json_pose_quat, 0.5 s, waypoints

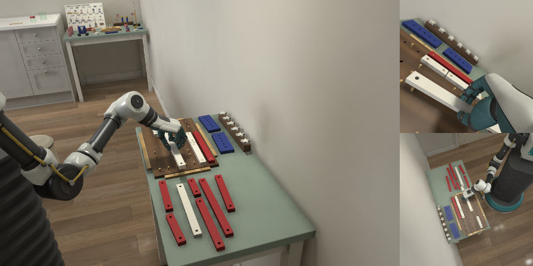R 488 -399 67, 6 -7 -100, 64 -76 10, 17, tips 15 31 125, 24 62 126, 7 63 125, -10 42 56, -22 42 51. Base. Camera -348 -911 663, 78 38 -49, 42 -91 -4
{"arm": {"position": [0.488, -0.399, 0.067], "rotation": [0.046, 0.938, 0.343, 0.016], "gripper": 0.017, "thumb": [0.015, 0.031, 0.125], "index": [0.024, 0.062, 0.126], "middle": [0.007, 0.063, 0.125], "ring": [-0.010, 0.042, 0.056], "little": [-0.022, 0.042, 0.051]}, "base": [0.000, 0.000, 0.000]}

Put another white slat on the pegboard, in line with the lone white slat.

{"arm": {"position": [0.506, -0.339, 0.051], "rotation": [0.041, 0.937, 0.347, 0.016], "gripper": 0.002, "thumb": [0.017, 0.053, 0.117], "index": [0.022, 0.050, 0.122], "middle": [0.006, 0.053, 0.121], "ring": [-0.010, 0.043, 0.056]}}
